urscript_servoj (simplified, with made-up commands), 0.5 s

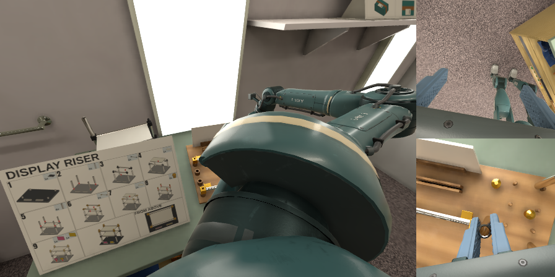R joints 87 128 -103 92 -85 55 -13, 164 -702 136, 31 -15 -94, -42 -91 1, 16. L joints 120 68 -107 107 -77 97 -142, 415 339 300, 0 0 -100, 0 -100 0, 110. Torso joints 481. Base. Head -64 38. Camera 67 -77 571, 34 -71 -62, -90 -44 0
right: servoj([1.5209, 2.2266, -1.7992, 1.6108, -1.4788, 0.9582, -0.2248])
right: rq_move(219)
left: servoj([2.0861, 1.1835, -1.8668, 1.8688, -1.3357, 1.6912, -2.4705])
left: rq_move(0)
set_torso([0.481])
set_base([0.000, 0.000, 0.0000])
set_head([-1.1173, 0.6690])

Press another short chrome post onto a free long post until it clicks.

right: servoj([1.4497, 2.0742, -1.6668, 1.9013, -1.6678, 1.0192, 0.2552])
right: rq_move(254)
left: servoj([2.0817, 1.1853, -1.8692, 1.8705, -1.3388, 1.6857, -2.4709])
set_torso([0.484])
